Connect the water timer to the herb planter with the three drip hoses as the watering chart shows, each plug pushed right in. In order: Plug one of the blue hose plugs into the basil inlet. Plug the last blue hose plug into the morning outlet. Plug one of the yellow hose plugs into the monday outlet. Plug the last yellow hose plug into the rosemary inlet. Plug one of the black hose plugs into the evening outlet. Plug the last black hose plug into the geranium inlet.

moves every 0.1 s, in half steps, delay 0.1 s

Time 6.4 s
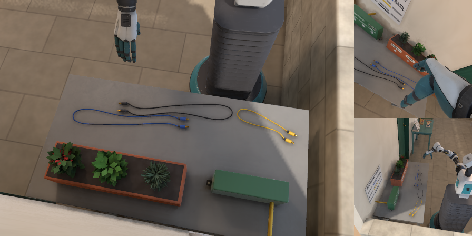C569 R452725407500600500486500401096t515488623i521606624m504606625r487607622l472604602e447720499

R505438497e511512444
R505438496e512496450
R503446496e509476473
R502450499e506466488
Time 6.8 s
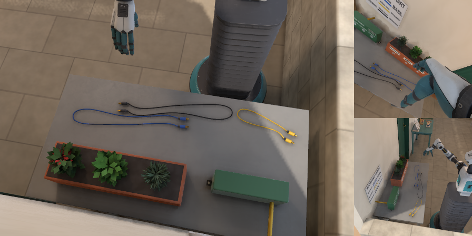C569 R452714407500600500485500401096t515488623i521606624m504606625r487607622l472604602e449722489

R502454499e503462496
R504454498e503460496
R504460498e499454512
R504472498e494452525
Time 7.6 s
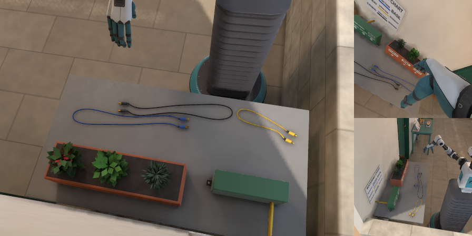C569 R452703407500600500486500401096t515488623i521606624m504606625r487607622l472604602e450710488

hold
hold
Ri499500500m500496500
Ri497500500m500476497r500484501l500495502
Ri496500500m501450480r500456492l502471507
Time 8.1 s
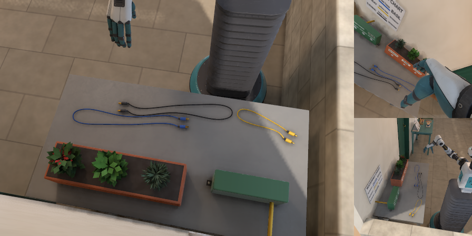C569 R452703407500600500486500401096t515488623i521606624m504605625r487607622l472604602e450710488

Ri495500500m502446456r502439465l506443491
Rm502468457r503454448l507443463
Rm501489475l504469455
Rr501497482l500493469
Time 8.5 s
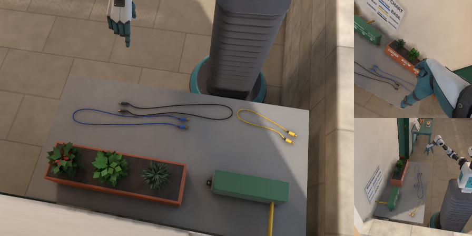C569 R452703407500600500486500401073t515488623i515605624m506546585r489542588l478545592e450710488

Rm500499495r500500496l500500490
Rr500501496l501501495
Rr500501496
Rr500500498l501500498 B500499501
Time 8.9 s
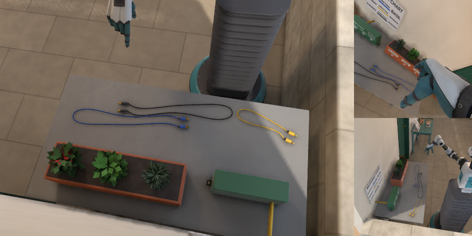C569 R452703407500600500486500401072t515488623i515605624m506544575r490540569l479538561e450710488

Rr500500499 B499496507
B497491517
B496484529
Rl500501500 B495478540
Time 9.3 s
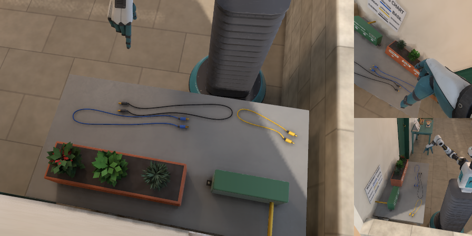C569 R453702404500600500488500401072t515488623i515605624m506544574r490540566l479539559e448710486

B493472550
B492468557
B492465563
B492463568
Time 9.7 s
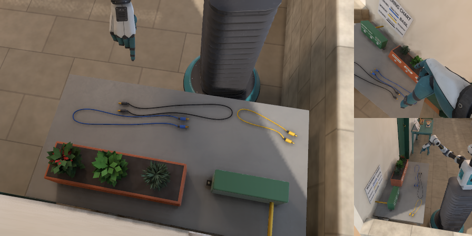C569 R455703392500600500503500400072t515488623i515605624m506544574r490540566l479539559e440710472

B492461571
B491461571
B491462570
R502496499 B492464565
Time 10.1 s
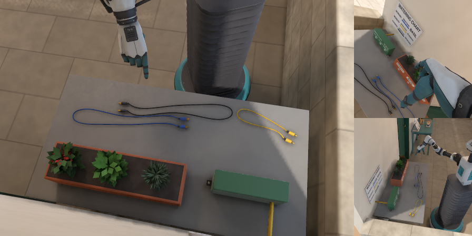C569 R465703374500600500524500403072t515488623i515605624m506544574r490540566l479539559e432710448

B493466560
B493472551
B494477543
B496482533
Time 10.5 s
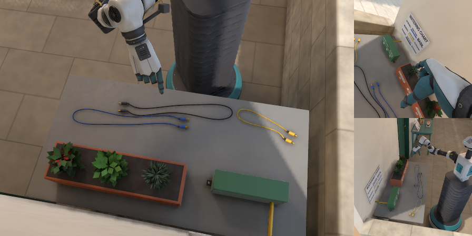C569 R474703361500600500541500409072t515488623i515605624m506544574r490540566l479539559e429710428

B497488522
B498495511
hold
hold
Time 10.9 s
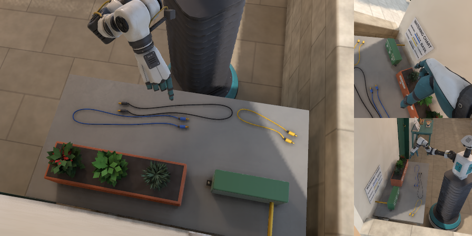C569 R479703356500600500548500412072t515488623i515605624m506544574r490540566l479539559e429710419

hold
hold
hold
hold
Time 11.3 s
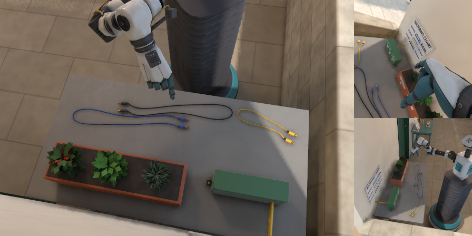C569 R480703356500600500548500412072t515488623i515605624m506544574r490540566l479539559e429710420

hold
hold
hold
R503496501
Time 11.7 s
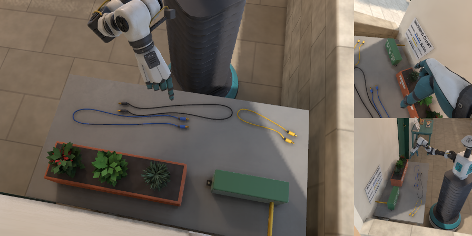C569 R479703356500600500548500412072t515488623i515605624m506544574r490540566l479539559e429710420

hold
hold
hold
hold
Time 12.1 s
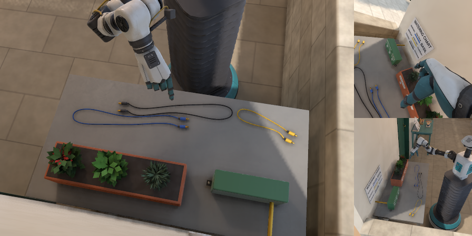C569 R479703356500600500548500412072t515488623i515605624m506544574r490540566l479539559e429710420

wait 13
R515520486503502492500t500510502i500484502
R530548470504504485500t500512502i500483502
R538576459506506480500t500513501i500486501
R539588457507508477500t500510500i500489500
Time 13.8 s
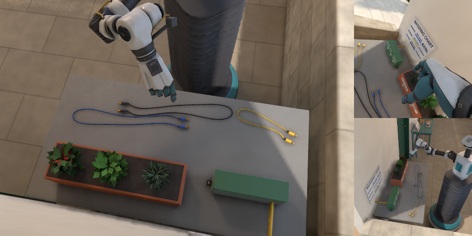C569 R483709352507600502546499411054t515498625i515590626m506544574r490540566l479539559e429712420

R536596459508510476500t500509500i500490500
R531600463508512476500t500509500i500490500
R523604469507514477500t500509500i500489500
R516608473507516477500t500508500i500489500
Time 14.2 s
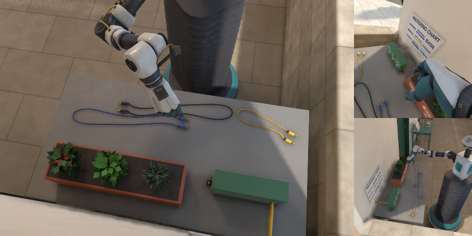C569 R490729344524597507539497408036t515510625i515578626m506544574r490540566l479539559e431722422

R507610481507518477500t500509500i500494500
R498610487506518480500t500509499i500496499
R489612496504518480500t500503499i500497499
R484610503505520482500t500508498i501488497m500500499r500500499l500500499
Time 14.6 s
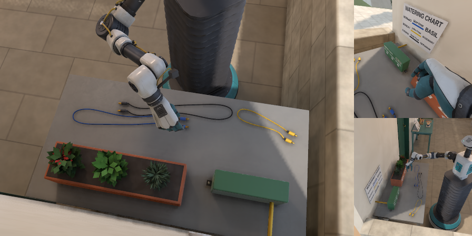C569 R491752340539592508528497404021t515521624i515569625m506544574r490540566l479539559e429729429

R477610511506520484500t500504500i500499500m500500501r499500500l500499500
R473606517505520487500m500500501r499500500
R467606525503518488500t500504500i500498500r500500499
R468602531502518490500t501517496i502483495m500500497r500500497l500501498
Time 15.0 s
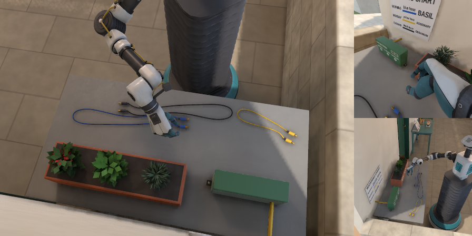C569 R486775342550587505514498401015t515525624i516566625m506544574r489540566l479539559e425733437

R466604536502518490500t500505499i500496499m500500499r501500500l500501500
R470602539503516492500t500495501i499509502m500500501r500500501l500500501
R475596541504514494500t499490502
R481586538503514496500
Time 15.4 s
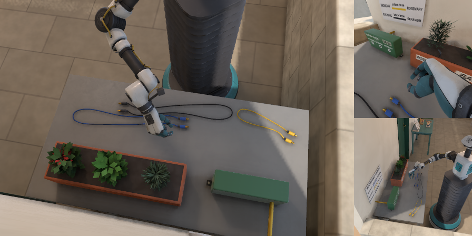C569 R480796349556583501503499400009t516529623i516564625m506544574r490540566l478539559e424739447

R489568532501510497500
R493548523499508498500
R498526514
hold
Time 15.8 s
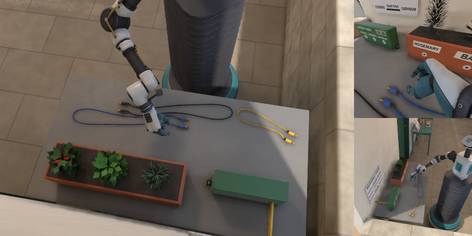C569 R477809355557582497496500400015t515526624i515568625m506544575r490540566l478539560e426747454

hold
hold
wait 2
R504492500
hold
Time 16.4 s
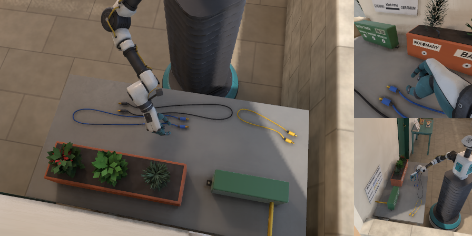C569 R477809355557582497496500400015t515525624i515568625m506544575r490540566l478539560e427747455

hold
hold
R518506509
R535516518500502500500
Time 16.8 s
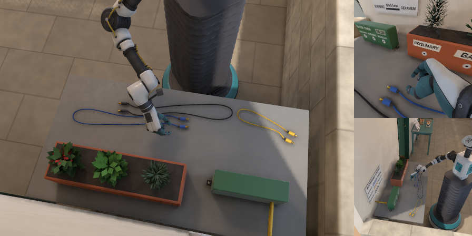C569 R477809355557582497496500400015t515525624i515568625m506544575r490540566l478539560e427747455

R551528527
R554532529500504500500
R547532524
R536530514
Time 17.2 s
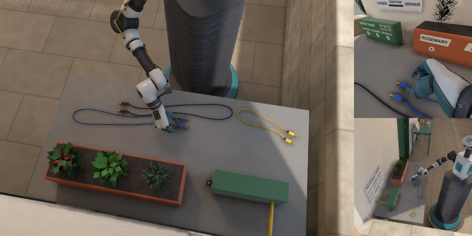C569 R486815360557582496494500400015t515525624i515568625m506544575r490540566l478539560e434756460

R520526506
R512522503
R505512502
hold
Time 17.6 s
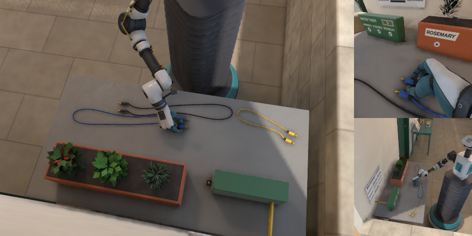C569 R490820361557582496494500400015t515525624i515568625m506544575r490540566l478539560e441762463

hold
Rt500504500i500495500
hold
Rt500504500i500495500
Rt500504500i500495500
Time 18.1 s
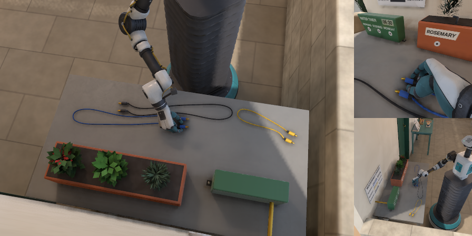C569 R490821361557582496493500400011t515528624i515564626m506544575r490540566l478539560e441762463

Ri500495500
Rt500503500i501495500
Rt500503500i501494500
Rt500502500i500496499
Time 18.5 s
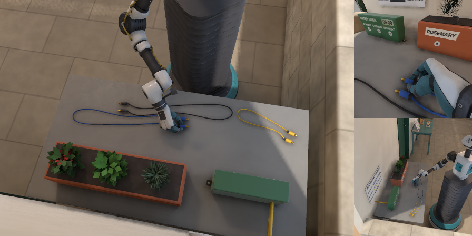C569 R490821361557582496494500400005t515532624i516559626m506544575r490540566l478539560e441762463

Rt500509497i501490496m500500498r500500498l501500498
Rt502516494i503485493m500500497r500500497
Rt502518494i503483493m500500497r500500497l501501497
Rt502518494m500500497r500500497
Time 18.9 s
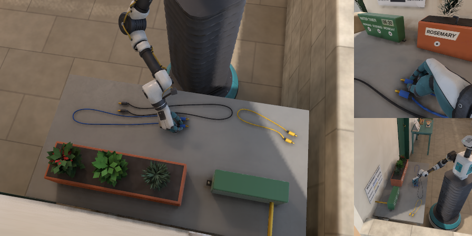C569 R490821361557582496494500400003t515533624i516556625m506544573r490540564l479539558e441762463

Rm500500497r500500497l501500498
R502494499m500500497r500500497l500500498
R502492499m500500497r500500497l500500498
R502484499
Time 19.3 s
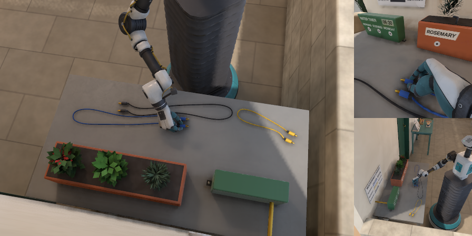C569 R490820361557582496493500400002t515533624i516556625m506544569r490540561l479540555e441762463

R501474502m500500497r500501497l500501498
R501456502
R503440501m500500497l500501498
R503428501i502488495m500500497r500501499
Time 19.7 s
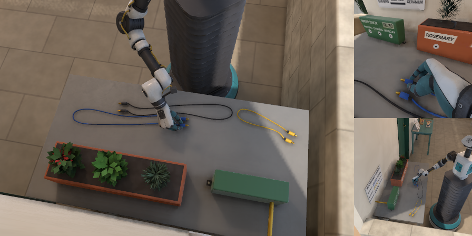C569 R490816361557582496493500400000t515538622i517551623m506544566r490541558l478541553e438760462

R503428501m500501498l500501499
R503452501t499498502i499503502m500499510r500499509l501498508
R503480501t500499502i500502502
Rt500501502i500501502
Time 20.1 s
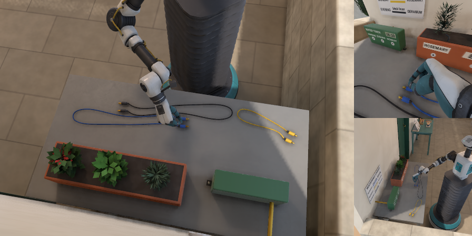C569 R490803361557582496493500400000t515539623i517550624m507544566r490541559l478540553e430753460

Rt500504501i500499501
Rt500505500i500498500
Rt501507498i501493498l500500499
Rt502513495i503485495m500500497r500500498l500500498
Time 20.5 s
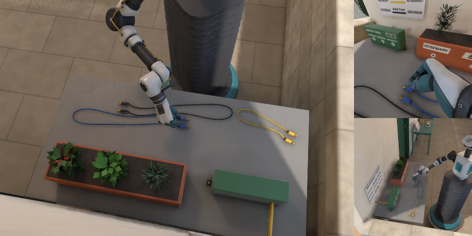C569 R490803361557582496493500400000t515540625i517553626m506543574r490540566l479539560e430752460

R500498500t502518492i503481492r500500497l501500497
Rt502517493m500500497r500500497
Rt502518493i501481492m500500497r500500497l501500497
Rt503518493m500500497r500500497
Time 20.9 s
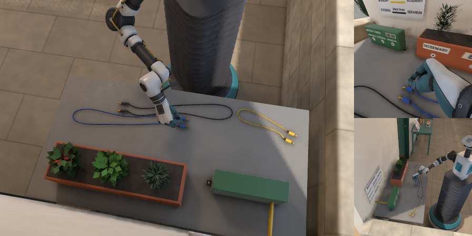C569 R490803361557582496494500400000t514542624i519550625m506543571r490540563l479539557e430752460

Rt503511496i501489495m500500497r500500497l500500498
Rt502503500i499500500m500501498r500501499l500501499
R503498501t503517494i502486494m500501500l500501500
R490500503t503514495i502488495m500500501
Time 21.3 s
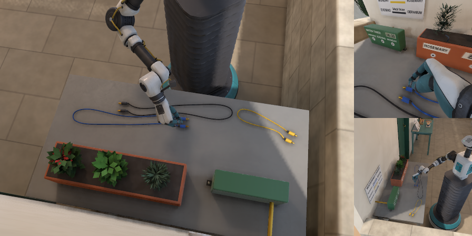C569 R490803361557582496494500400000t514541624i518551625m506544567r491540560l479539554e430752460

R469502506500498500500t502502498i500499498m500499504r500500502l500500502
R452508506500496500500t502488500i498515501m500500505r500499503
R442516504500494500500t501484500i498517500m500500505r500498503
R449522500500494500500i498513500r500500502l500500502
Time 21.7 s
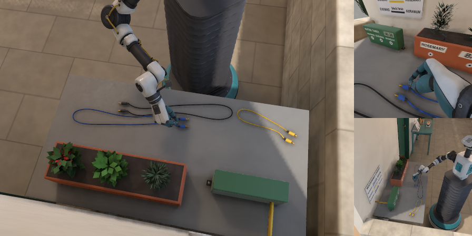C569 R484804362557582497495500400000t514540624i517555625m506543571r491540562l479540556e425747460

R466524499500494500500r500500502
R486518498l500500502
Rr499500502
R503500501r499501501l500500501
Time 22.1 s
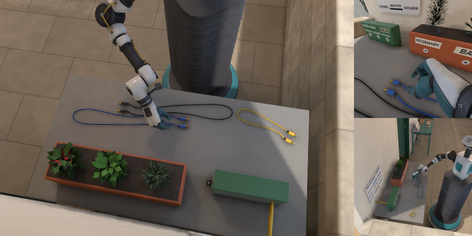C569 R476809361558582499499500400014t515526624i515567625m507544574r491539565l479540558e422743458

R504498503501500502500l500499501
hold
hold
hold
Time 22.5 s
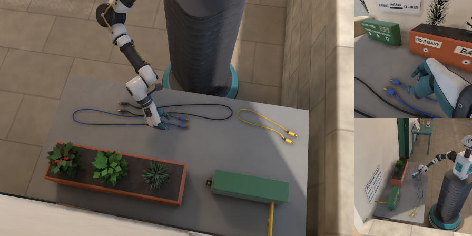C569 R477809362557582499499500400014t515526624i515567625m507544574r490540566l478539559e422743458

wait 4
R532514502
R563530501
R572540498
R562540499
